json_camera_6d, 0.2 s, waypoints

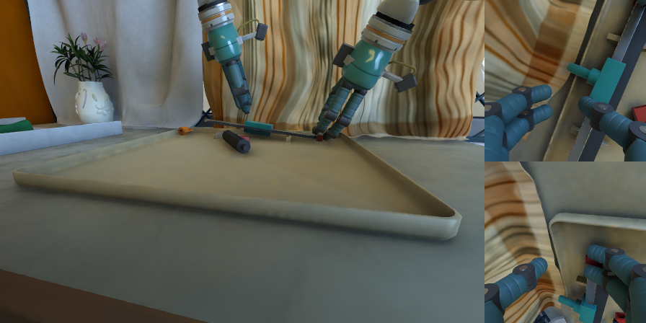R 163 -78 415, -27 66 70, -29 63 -72, 39, tips 0 -27 146, 12 30 148, -12 27 147. L 4 -126 453, 31 79 52, 8 53 -85, 26, tips 0 22 144, 12 -22 145, -12 -21 145. Base. Head 0 16. Camera 80, 0 -96 -28
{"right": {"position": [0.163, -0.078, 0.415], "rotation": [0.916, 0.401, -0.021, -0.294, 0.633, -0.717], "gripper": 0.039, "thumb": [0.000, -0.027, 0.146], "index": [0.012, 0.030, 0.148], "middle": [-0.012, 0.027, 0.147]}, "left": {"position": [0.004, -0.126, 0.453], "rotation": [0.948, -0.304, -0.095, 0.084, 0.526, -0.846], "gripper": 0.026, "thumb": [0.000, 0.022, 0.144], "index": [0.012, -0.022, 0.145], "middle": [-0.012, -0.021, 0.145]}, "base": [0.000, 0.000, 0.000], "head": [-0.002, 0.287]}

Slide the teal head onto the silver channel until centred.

{"right": {"position": [0.161, -0.076, 0.416], "rotation": [0.914, 0.406, -0.021, -0.298, 0.633, -0.715], "gripper": 0.042, "thumb": [0.000, -0.028, 0.146], "index": [0.012, 0.036, 0.149], "middle": [-0.012, 0.029, 0.147]}, "left": {"position": [0.003, -0.131, 0.439], "rotation": [0.926, -0.368, 0.078, 0.263, 0.485, -0.834], "gripper": 0.025, "thumb": [0.000, 0.027, 0.145], "index": [0.012, -0.026, 0.146], "middle": [-0.012, -0.026, 0.146]}, "base": [0.000, 0.000, 0.000], "head": [-0.001, 0.286]}
